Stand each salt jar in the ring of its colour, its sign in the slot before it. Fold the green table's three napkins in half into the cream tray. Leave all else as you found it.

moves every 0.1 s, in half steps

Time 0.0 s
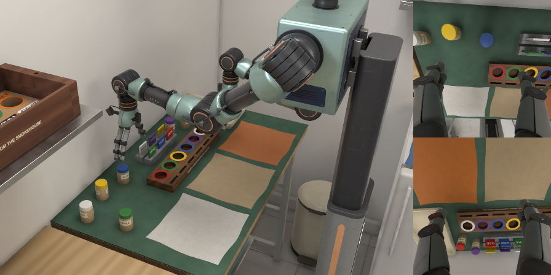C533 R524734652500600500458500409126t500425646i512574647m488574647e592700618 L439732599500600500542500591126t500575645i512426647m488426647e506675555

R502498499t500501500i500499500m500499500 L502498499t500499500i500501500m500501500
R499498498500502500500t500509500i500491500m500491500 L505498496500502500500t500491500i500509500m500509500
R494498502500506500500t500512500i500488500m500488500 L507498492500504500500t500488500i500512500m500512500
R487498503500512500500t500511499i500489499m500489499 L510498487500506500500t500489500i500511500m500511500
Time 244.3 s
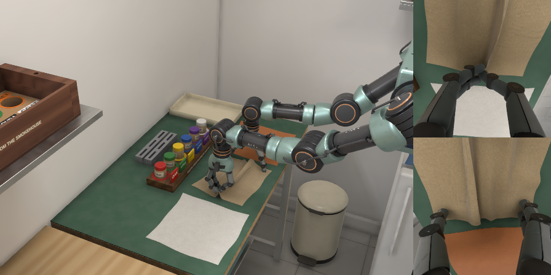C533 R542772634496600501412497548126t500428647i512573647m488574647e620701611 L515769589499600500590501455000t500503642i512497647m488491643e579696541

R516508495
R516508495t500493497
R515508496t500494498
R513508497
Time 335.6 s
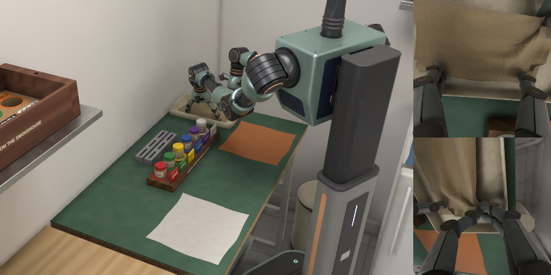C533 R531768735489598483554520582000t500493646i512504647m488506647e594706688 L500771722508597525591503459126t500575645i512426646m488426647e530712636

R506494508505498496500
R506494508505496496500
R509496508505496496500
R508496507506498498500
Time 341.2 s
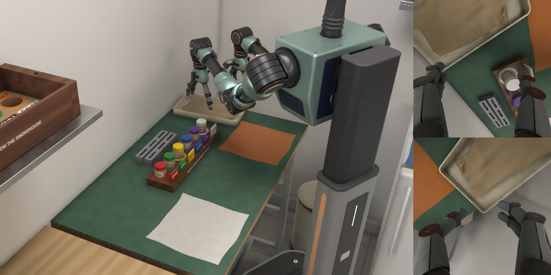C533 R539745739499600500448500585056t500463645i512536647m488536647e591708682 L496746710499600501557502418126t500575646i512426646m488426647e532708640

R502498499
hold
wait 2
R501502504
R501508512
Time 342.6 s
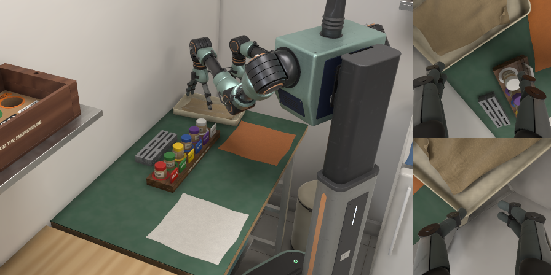C533 R538761752499600500448500586056t500463645i512536647m488536647e593700694 L496746710499600501557502418126t500575646i512426646m488426647e532708640

R500530503
R503520500
R503508498
hold
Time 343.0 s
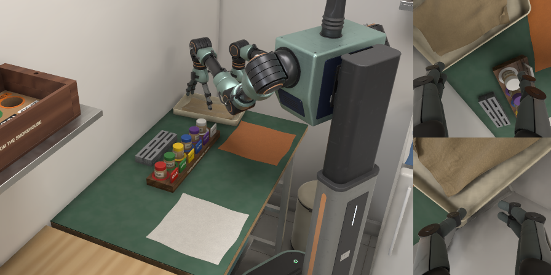C533 R538765753499600500448500586056t500463645i512536647m488536647e593699695 L496746710499600501557502418126t500575646i512426646m488426647e532708640

hold
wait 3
R500500497
R500502497
R502504499
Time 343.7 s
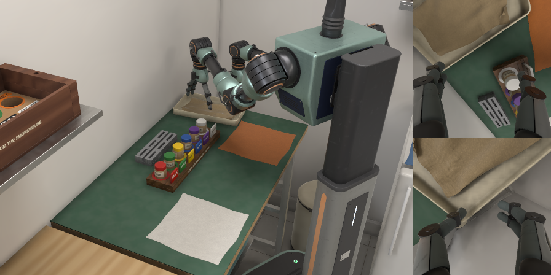C533 R538766753499600500448500586056t500463645i512536647m488536647e593699695 L496746710499600501557502418126t500575646i512426646m488426647e532708640

R503504498
R503506498
R502508496
R503508498
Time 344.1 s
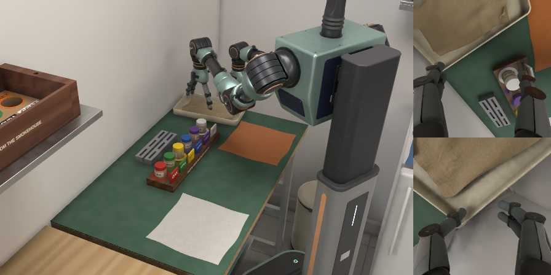C533 R538767753499600500448500586056t500463645i512536647m488536647e593698695 L496746710499600501557502418126t500575646i512426646m488426647e532708640

R502510496
R501508494
R498506491
R499504488
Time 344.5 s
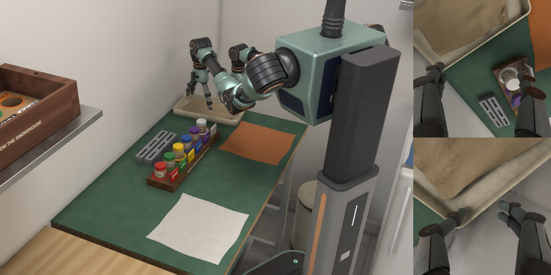C533 R537770752499600500448500586056t500463645i512536647m488536647e593698695 L496746710499600501557502418126t500575646i512426646m488426647e532708640

R497502487
R496498485
R495496486
R495496486
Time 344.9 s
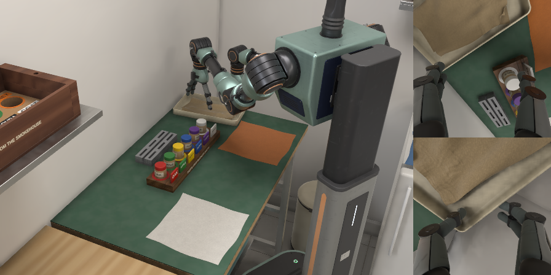C533 R536770750499600500448500586056t500463645i512537647m488536647e592699694 L496746710499600501557502418126t500575646i512426646m488426647e532708640

R495496486
R496496485
R496496485
R496498485
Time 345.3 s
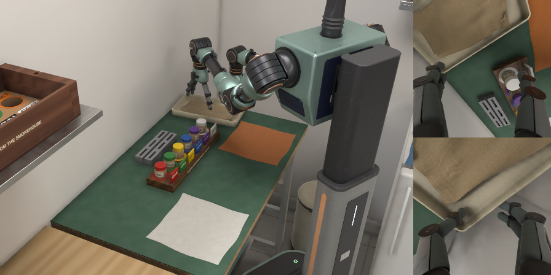C533 R535770748499600500448500586056t500463645i512537647m488536647e592700692 L496746710499600501557501418126t500575646i512426646m488426647e532708640

R495498486
R495498486i500498499
R496496488
R497496490
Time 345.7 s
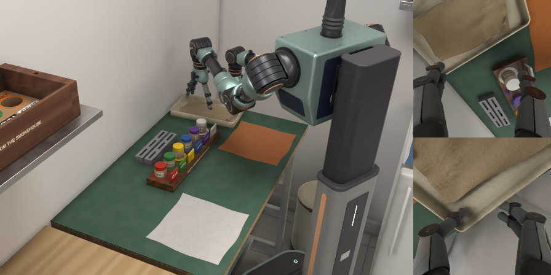C533 R534770746499600500448500586056t500463645i512536646m488536647e591700691 L496746710499600501557502418126t500575646i512426646m488426647e532708640

Ri500499500
R501498494
hold
hold
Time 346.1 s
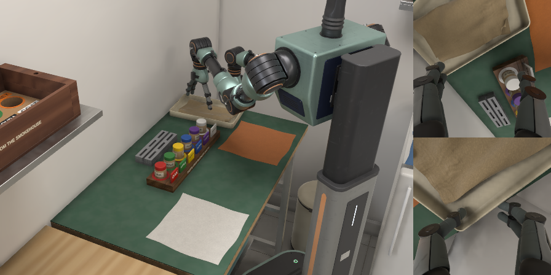C533 R533770746499600500448500586056t500463645i512536646m488536647e591700691 L496746710499600501557502418126t500575646i512426646m488426647e532708640

hold
hold
R503496498i500501500
hold
R506496498
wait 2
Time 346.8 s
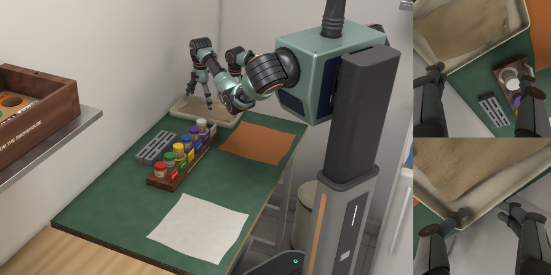C533 R534770746499600500448500586056t500463645i512536646m488536647e591701690 L496746710499600501557502418126t500575646i512426646m488426647e532708640

hold
R502492499
R503486500
R504476502502498499500
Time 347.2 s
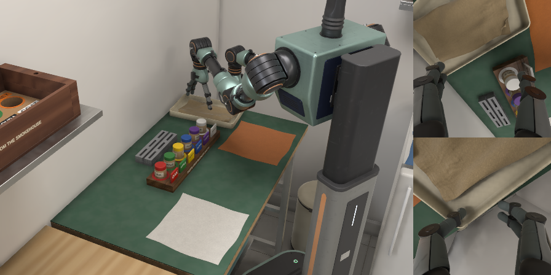C533 R533769746499600500448500586056t500463645i512536646m488536647e591701691 L496746710499600501557502418126t500575646i512426646m488426647e532708640

R506470501
R503464498500498500500
R505458496500498500500
R507456492500496500500
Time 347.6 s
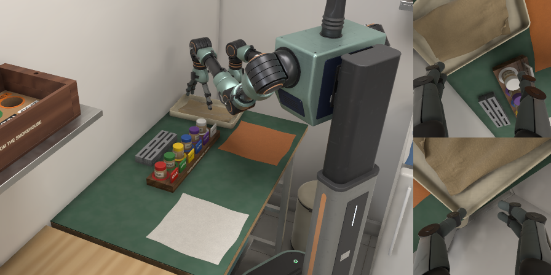C533 R534761746500600501447499585056t500463645i512536646m488536647e591702690 L496746710499600501557502418126t500575646i512426646m488426647e532708640

R510458490
R513458487500496500500
R515458486
R515460486500498500500
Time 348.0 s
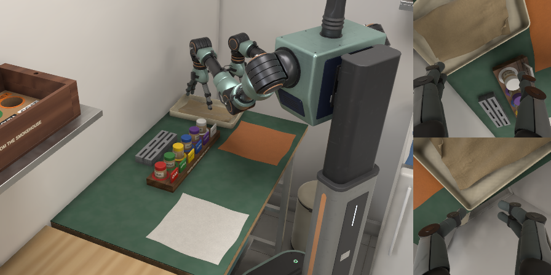C533 R536754744499600501445499583056t500463645i512536646m488536647e592705687 L496746710499600501557501418126t500575646i512426646m488426647e532708640

R516460485502498499500
R515466486502496499500
R513470487
R510478490
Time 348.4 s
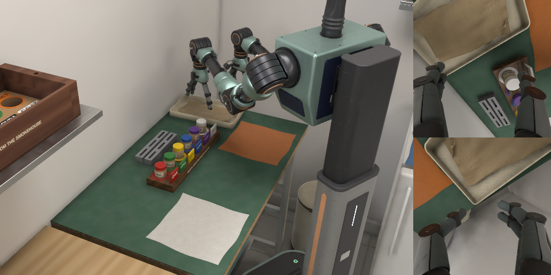C533 R539747742500600501443499582056t500463645i512536646m488536647e592707684 L496746710499600501557502418126t500575646i512426646m488426647e532708640

R507484492
hold
hold
hold
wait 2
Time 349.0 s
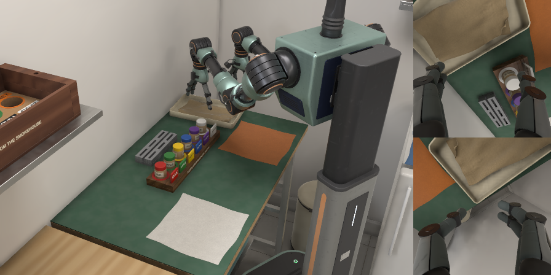C533 R540745741500600501443499582056t500463645i512536646m488536647e592707683 L496746710499600501557502418126t500575646i512426646m488426647e532708640

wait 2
B498501501
R500498497 B494503504
B487507508
B479510512
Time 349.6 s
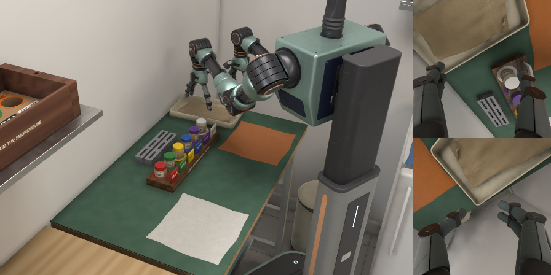C533 R538746739500600501442499582056t500463645i512536646m488536647e591707681 L495746707499600501558501419126t500575646i512426646m488426647e532708637

B471514516
B465517520
B458521524
B453523528
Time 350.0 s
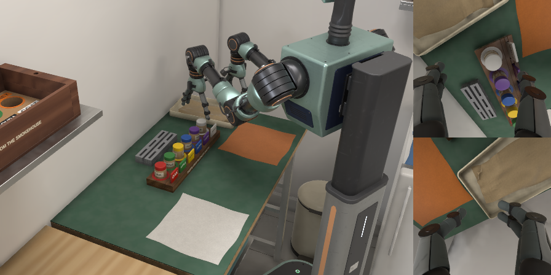C533 R534745719500600501438499579056t500463645i512536646m488536647e590707665 L493746685499600501562502422126t500575646i512426646m488426647e533708618

B446526531
B443527533
B438529536
B436530538
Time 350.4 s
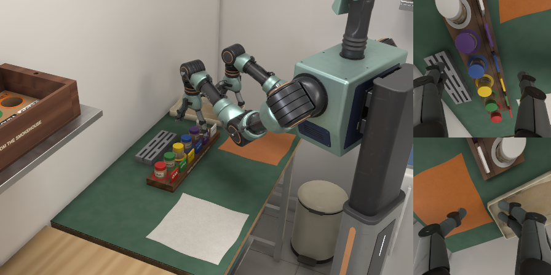C533 R527745687500600501431499572056t500463645i512536646m488536647e588707638 L489746649499600501569501428126t500575646i512426646m488426647e536708586

B433531539
B433531539
B432531539
B432532540
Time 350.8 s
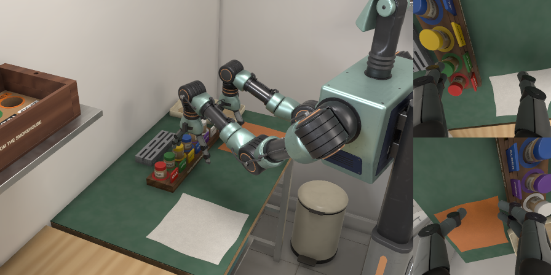C533 R524745647500600501423499564056t500463645i512536646m488536647e590707606 L491746606499600501577501436126t500575646i512426646m488426647e544708548

B433532539
R503496498 B436530538
B438529536
B442527534
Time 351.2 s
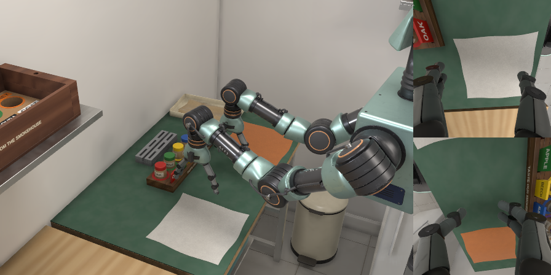C533 R525745609499600501417499555056t500463645i512536646m488536647e595707575 L496746563499600501584502445126t500575646i512426646m488426647e555708513

B446526531
B450523529
B457521525
B463518522
